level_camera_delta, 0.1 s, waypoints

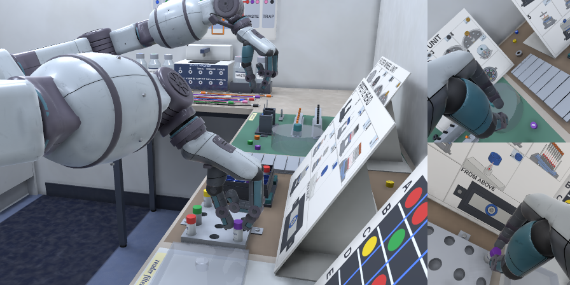R 43 353 664, 6 100 -2, 95 -6 -30, 2, tips 21 42 153, 24 75 155, 9 54 92. L 135 206 1244, -1 100 0, -87 -1 49, 1, tips 21 -42 153, 24 -73 155, 9 -55 93. Camera 407, 0 30 95, 100 0 0

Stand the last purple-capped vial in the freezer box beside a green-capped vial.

R500500499500499501498t501512496i502489496m500499498 L500500499500501500501t500500500i500500500m500500499
